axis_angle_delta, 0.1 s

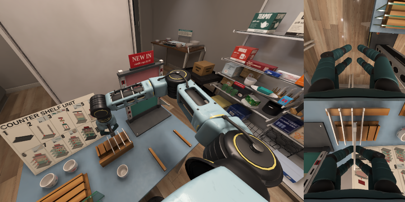R 511 -83 916, 27 0 -96, 5 100 1, 0, tips 19 -6 130, 19 7 130, -19 7 131, -19 -7 130. L 204 500 983, 0 0 -100, 0 -100 0, 12, tips 19 15 131, 19 -14 131, -19 -14 131, -19 14 131. Base. Head -40 40. Camera 117 -53 1386, 59 -49 -64, -64 -77 0

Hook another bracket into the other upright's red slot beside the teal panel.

right position: 0.3 -6.8 0.2; rotation: 0.37 0.92 0.16 0.5; thumb: 0.0 2.0 -1.2; index: 0.0 -3.1 -2.2; middle: 0.0 -3.1 -2.1; ring: 0.0 3.0 -2.1
left position: 0.0 0.0 0.0; gripper: 1.3; thumb: 0.0 0.0 0.0; index: 0.0 0.0 0.0; middle: 0.0 0.0 0.0; ring: 0.0 0.0 0.0
base: 0.0 0.0 0.0
